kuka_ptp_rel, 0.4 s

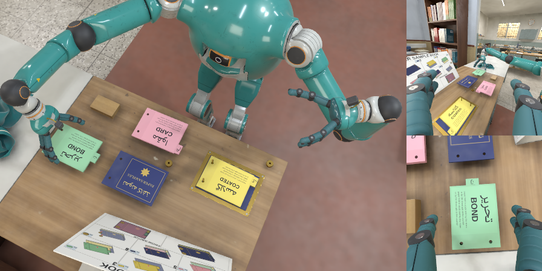R joints 99 62 -38 50 -88 104 -165, 647 -329 85, 2 37 -93, 100 -4 1, 126, tips 0 -75 146, 12 74 147, -12 74 147. L joints 45 55 55 122 -61 84 -99, 393 295 316, 48 -87 -7, -88 -48 1, 126, tips 0 75 145, 12 -74 147, -12 -74 147. Torso joints 366. Base. Camera 904 202 1127, -40 -13 -91, -40 91 5

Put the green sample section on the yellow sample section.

R: PTP_REL {A1 -2.34, A2 -0.36, A3 -0.34, A4 1.36, A5 -0.12, A6 -1.76, A7 0.33}
